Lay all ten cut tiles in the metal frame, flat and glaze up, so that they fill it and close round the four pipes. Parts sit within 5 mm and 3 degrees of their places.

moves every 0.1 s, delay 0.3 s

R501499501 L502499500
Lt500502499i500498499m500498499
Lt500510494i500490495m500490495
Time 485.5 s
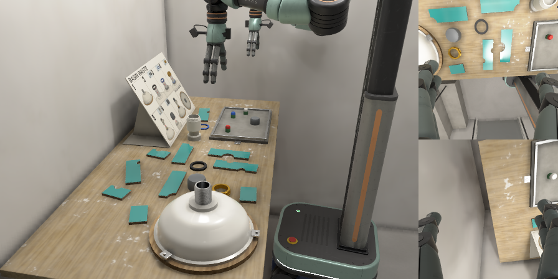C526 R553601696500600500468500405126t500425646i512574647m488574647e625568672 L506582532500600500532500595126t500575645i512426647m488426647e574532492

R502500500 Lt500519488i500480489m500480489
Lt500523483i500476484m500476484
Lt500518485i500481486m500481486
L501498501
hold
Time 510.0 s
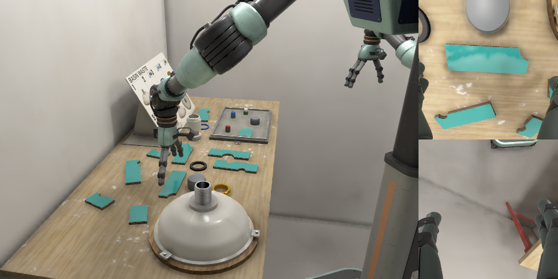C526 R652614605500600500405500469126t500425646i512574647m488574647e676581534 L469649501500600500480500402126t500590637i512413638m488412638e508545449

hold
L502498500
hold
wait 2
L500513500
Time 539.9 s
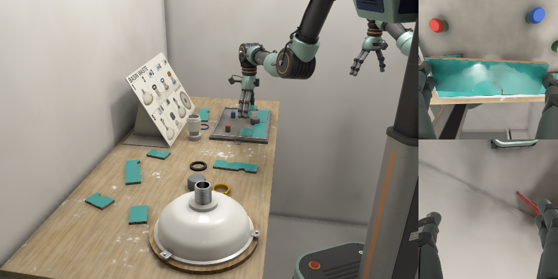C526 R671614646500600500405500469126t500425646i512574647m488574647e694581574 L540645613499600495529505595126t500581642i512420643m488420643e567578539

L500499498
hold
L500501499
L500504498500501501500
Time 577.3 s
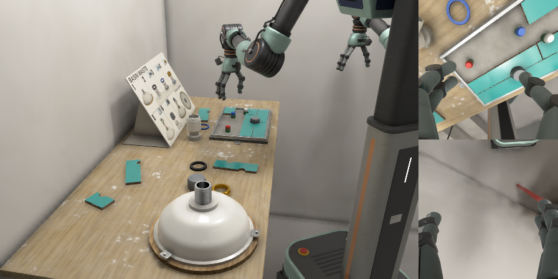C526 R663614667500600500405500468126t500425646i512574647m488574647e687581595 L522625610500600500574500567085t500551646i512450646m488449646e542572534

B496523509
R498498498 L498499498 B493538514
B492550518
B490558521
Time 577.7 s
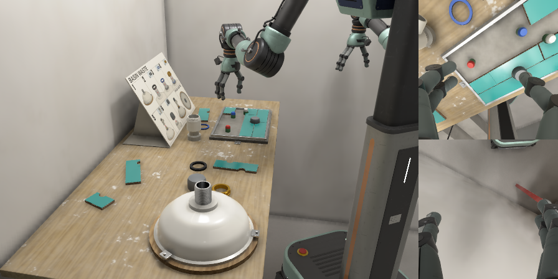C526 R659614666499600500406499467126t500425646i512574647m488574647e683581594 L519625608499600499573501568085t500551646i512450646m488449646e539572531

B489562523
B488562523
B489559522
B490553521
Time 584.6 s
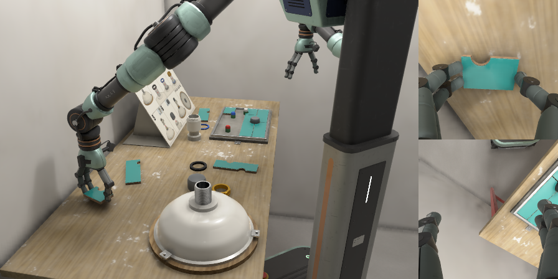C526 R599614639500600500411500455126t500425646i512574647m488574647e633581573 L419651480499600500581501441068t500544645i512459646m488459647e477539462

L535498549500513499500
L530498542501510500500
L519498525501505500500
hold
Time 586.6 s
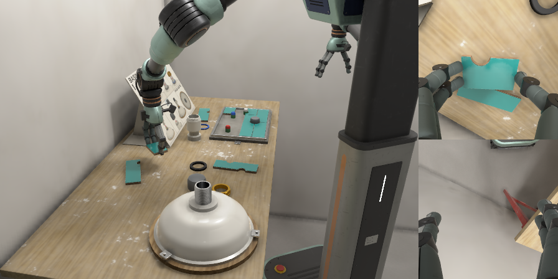C526 R631613640501600500405501468126t500425646i512574647m488574647e656581570 L453646534501600500550500414068t500544645i512459646m488459647e486536481

hold
hold
hold
L517492508499505500500
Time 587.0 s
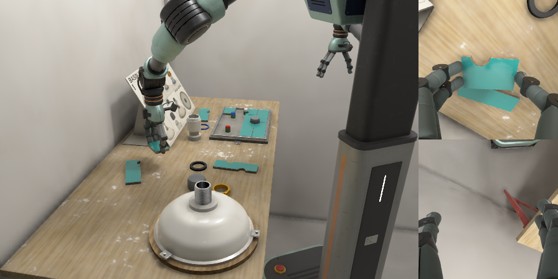C526 R634614641500600500405500469126t500425646i512574647m488574647e657581570 L455644534500600500550500414068t500544645i512459646m488459647e486536481

L536484517498511500500
L549478525498517500500
L554478528497521500500
L555480534497524500500
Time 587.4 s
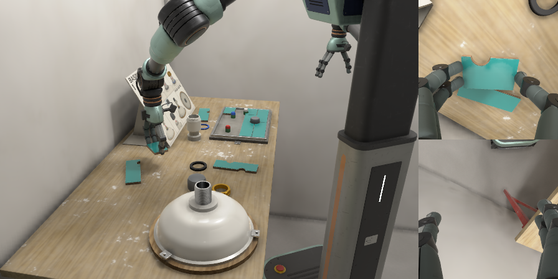C526 R632614641500600500405500468126t500425646i512574647m488574647e657581570 L458643537501600499546499411068t500544645i512459646m488459647e486535481

L553484538497524499500
L548491540497523499500
L545497543497521499500
L539504545497519499500
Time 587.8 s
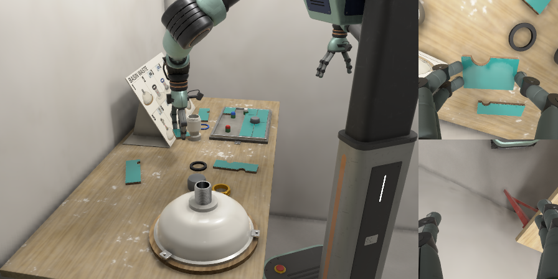C526 R633614641500600500405500468126t500425646i512574647m488574647e657581570 L480635549499600495517495402068t500545645i512459646m488459647e493546481

L535511548497517498500
L532518550497512499500
L529524553
L526525550500502500500
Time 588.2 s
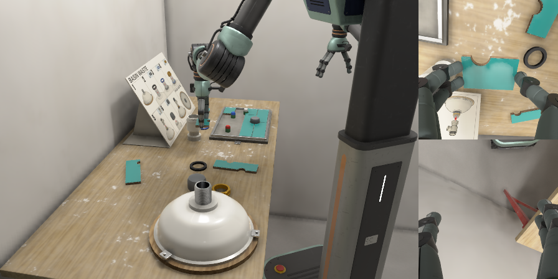C526 R633614641500600500405500468126t500425646i512574647m488574647e657581570 L495635565499600492491492401068t500545645i512459646m488459647e511568492

L522523545
L515516531
L508507515
L502501502
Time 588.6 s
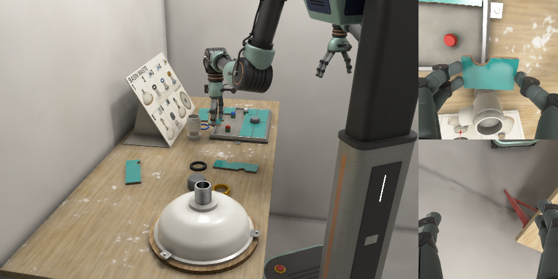C526 R633614641500600500405500468126t500425646i512574647m488574647e657581569 L508645589500599489480489403068t500545645i512459646m488459647e535581522

hold
hold
hold
L499500500
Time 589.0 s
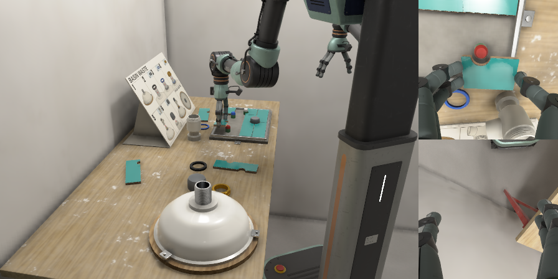C526 R633614641500600500405500469126t500425646i512574647m488574647e657581569 L511648595499599489480489403068t500545645i512459646m488459647e537581526

L498502501500499500500
L498504501
L500506500
L501509499
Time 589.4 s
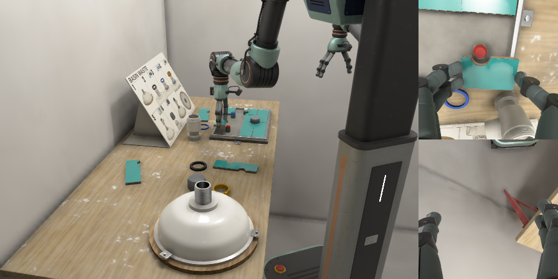C526 R633614641500600500405500469126t500425646i512574647m488574647e657581569 L510649595499599489480490403068t500545645i512459646m488459647e537581527

L501510499
L500509499
L500507499
L500506499
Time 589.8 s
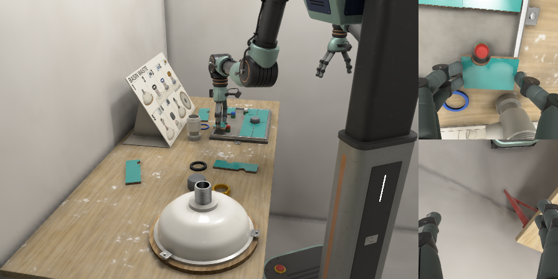C526 R633614641500600500405500469126t500425646i512574647m488574647e657581569 L510652595500599489481490402068t500545645i512459646m488459647e537581527

L501506499
hold
L500502500
hold
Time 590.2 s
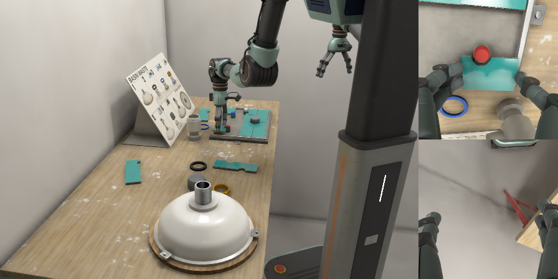C526 R633614641500600500405500468126t500425646i512574647m488574647e657581569 L510655595499599490481490402068t500545646i512459646m488459646e537581528

hold
L502500499
L503500499500499500500
hold
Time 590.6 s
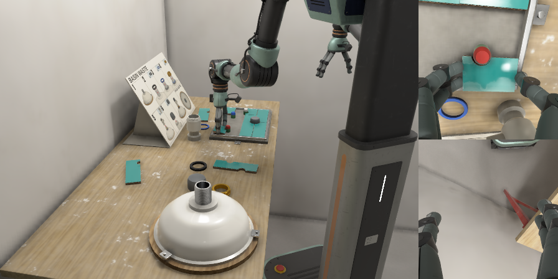C526 R633614641500600500405500468126t500425646i512574647m488574647e657581569 L510656595499599490481490402068t500545646i512460646m488460646e537581528

L502501499499499500500
hold
hold
L503501498
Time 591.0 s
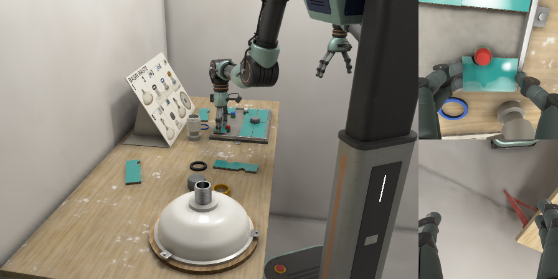C526 R633614641500600500405500468126t500425646i512574647m488574647e657581570 L511656595499600490482490402068t500545646i512460646m488460646e538581528

L504500497
L504501498
hold
hold
L502501499t500488499i500507500m500508500
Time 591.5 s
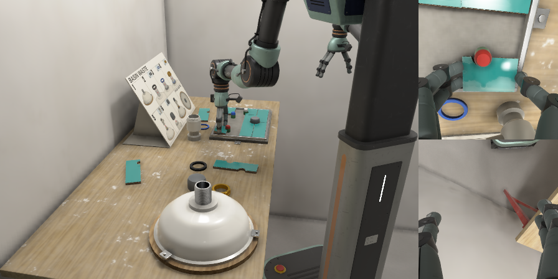C526 R633614641500600500405500468126t500425646i512574647m488574647e657581569 L511656595499599490482490402068t500545646i512460646m488460646e538581528

Lt500496500i500503500m500503500
Lt500501500i500499500m500499500
Lt500502500i500498500m500498500
Lt500503500i500496500m500496500
Lt500503500i500495500m500494500
Lt500503500i500490500m500489500
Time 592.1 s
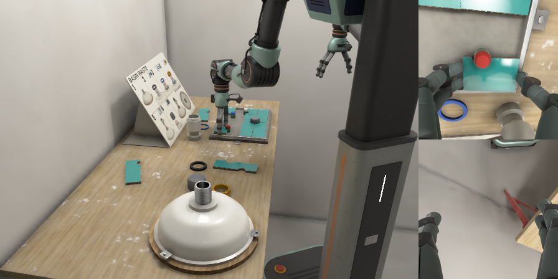C526 R633614641500600500405500468126t500425646i512574647m488574647e657581569 L511656595499599490482490402071t500548646i512459646m488460646e538581528

Lt500501500i500489500m500488500
Li500490500m500488500
Li500492500
L500499499m500492500
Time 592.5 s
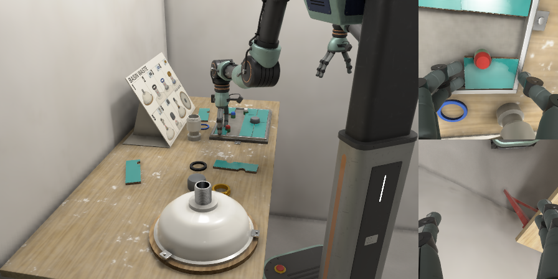C526 R633614641500600500405500469126t500425646i512574647m488574647e657581569 L512656595499599490482490402077t500550646i512456646m488457646e538581528

L500487499
L500474499500501500500i500499500
L500468498506500500500i500503500m500503500
L500471497510500499500i500504500m500506500
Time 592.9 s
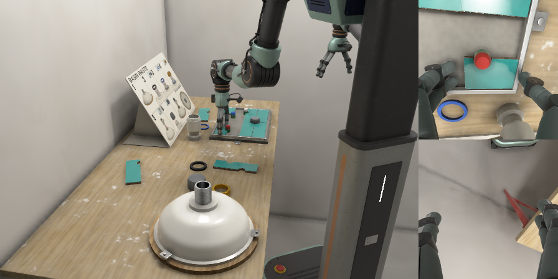C526 R633614641500600500405500468126t500425646i512574647m488574647e657581570 L512656595500599490482490402086t500550646i512448646m488448646e538581528

L501482497508500499500i500504500
L500493499
hold
hold
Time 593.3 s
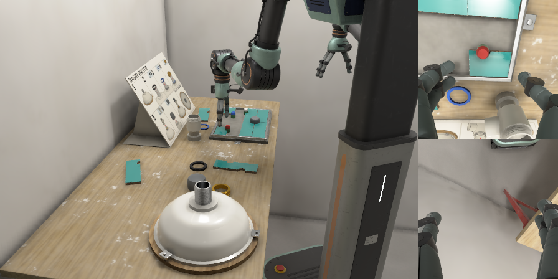C526 R633614641500600500405500468126t500425646i512574647m488574647e657581569 L512645595500600497482497402085t500550646i512448646m488447646e537581521

hold
hold
L501499498
hold
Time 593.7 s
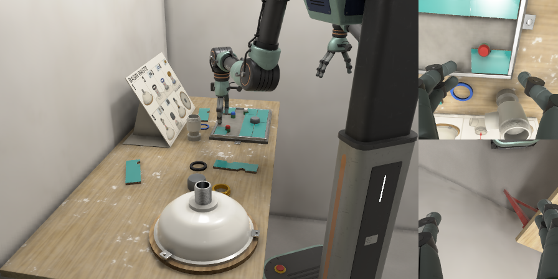C526 R633614641500600500405500469126t500425646i512574647m488574647e657581570 L512644595500600500481500402083t500550646i512450646m488450646e537581520

hold
hold
L491499485500505500500t500495500i500509500m500509500
L481499468500510500500t500491500i500512500m500512500
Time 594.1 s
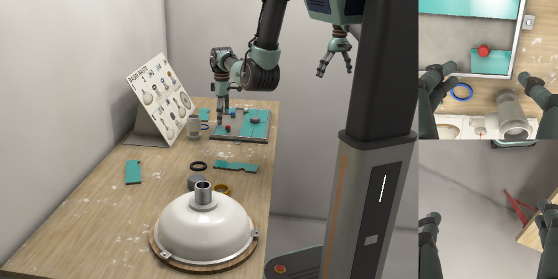C526 R633614641500600500405500468126t500425646i512574647m488574647e657581569 L512644595500600500481500402083t500550646i512450646m488450646e537581519

L471500453500514500500t500491500i500505500m500506500
L467500447501517500500t500493500i500505500m500505500
L465499445501519500500t500503500
L465499446500521500500t500498500
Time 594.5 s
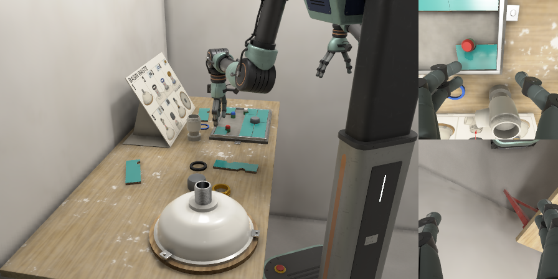C526 R633614641500600500405500468126t500425646i512574647m488574647e657581569 L505644584500600499470499405067t500543646i512459646m488459646e529579508

L465499448500522500500t500496499i500503500m500503500
L463500448500522500500t500489499i500506500m500506500
L460499451500522500500t500498500i500502500m500502500
L455499454500523500500t500502500i500499500m500499500
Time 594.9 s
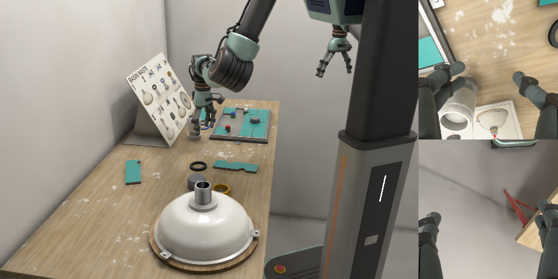C526 R633614641500600500405500469126t500425646i512574647m488574647e657581570 L492644564500600500447500415063t500542646i512461646m488461646e514570492

L451499460500522500500
L449499464500522500500t500502500
L447498466500522500500
L447499467500521501500
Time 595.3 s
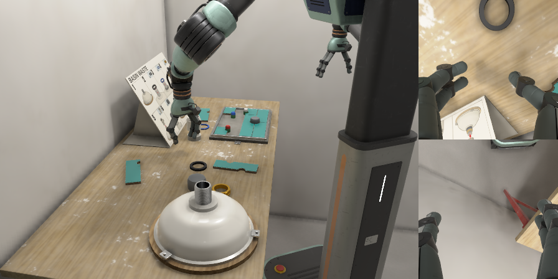C526 R633614641500600500405500469126t500425646i512574647m488574647e657581570 L475644545500600500423500437057t500538645i512464646m488464646e495547479

L445500466500520501500
L447502467500519501500
L456509473500515501500
L470516480500511500500
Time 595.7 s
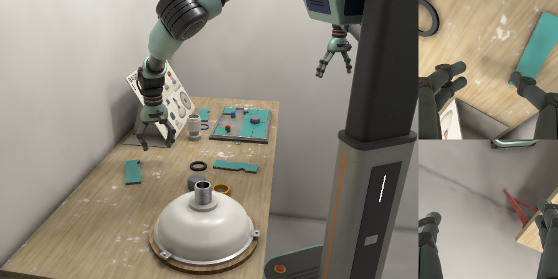C526 R633614641500600500405500469126t500425646i512574647m488574647e657581570 L449644529500600500406500466059t500539645i512463646m488463646e484532481

L486513489500507500500
L497504497
hold
hold
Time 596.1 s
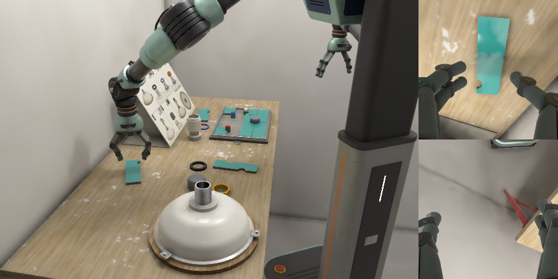C526 R633614641500600500405500468126t500425646i512574647m488574647e657581570 L435649521501600501402501481059t500539645i512463646m488463646e486540484

hold
L501499499
L501506499
L502519499500499500500
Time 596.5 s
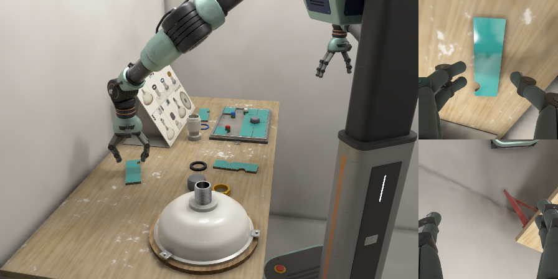C526 R633614641500600500405500469126t500425646i512574647m488574647e657581570 L435649521500600500402500482059t500539645i512463646m488463646e487542485

L503527499
L503526500
L501517500
L501507500
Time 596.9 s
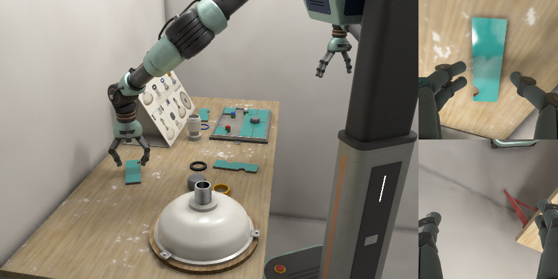C526 R633614641500600500405500468126t500425646i512574647m488574647e657581570 L435655520500600500402501482059t500539645i512462646m488463646e489545487

hold
hold
hold
Lt500495500i500505500m500505500
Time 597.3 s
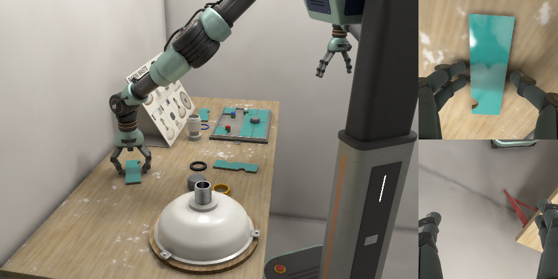C526 R633614641500600500405500468126t500425646i512574647m488574647e657581570 L435660521500600500402500482060t500539645i512462646m488462646e492553493

hold
hold
Lt500495500i500505500m500505500
Lt500495500
Li500505500m500505500
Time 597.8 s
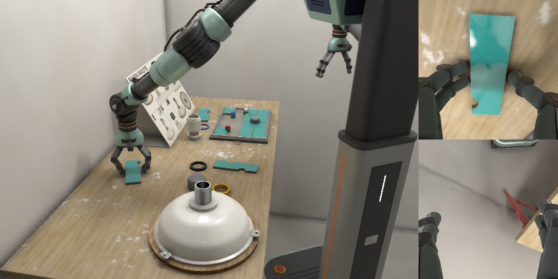C526 R633614641500600500405500468126t500425646i512574647m488574647e657581570 L435660521500600500402500482053t500535645i512465646m488466646e492553493

Lt500495500m500504500
Lt500495500i500504500m500500501
Lt500501500i500504500m500499500
Lt500496499i500503500m500504500
Lt500491498i500507499m500508499
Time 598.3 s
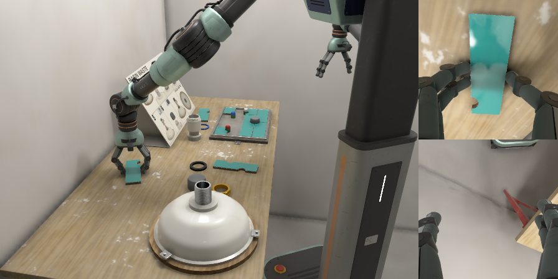C526 R633614641500600500405500468126t500425646i512574647m488574647e657581570 L435660521500600500402500482046t500532646i512469646m488468647e492553493

Lt500486496i500510498m500511498
L502491499t500487497
L504474502t500487497i500511498m500511498
L512460509500501501500
L525455518500502501500i500510498
L538461526500502501500
L546469534500503501500
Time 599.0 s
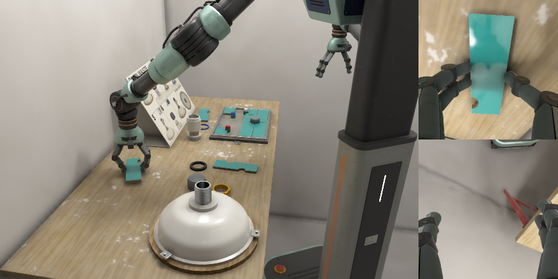C526 R633614641500600500405500468126t500425646i512574647m488574647e657581570 L436657521500600500402500482044t500530645i512470646m488470646e490549489

L550476539500505501500
L551479540501505501500
L549481539501505501500
L548483542501506502500
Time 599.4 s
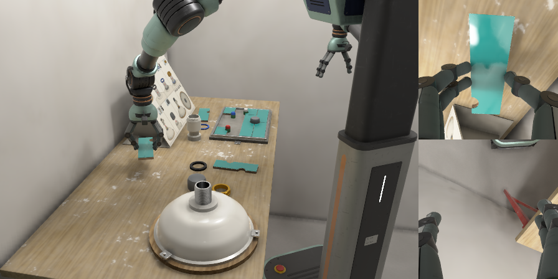C526 R633614641500600500405500469126t500425646i512574647m488574647e657581570 L449641531498600500401498485043t500530645i512470646m488470646e482529482

L545487546501506502500
L540492548500505502500
L538496550500506502500
L537498553500506502500
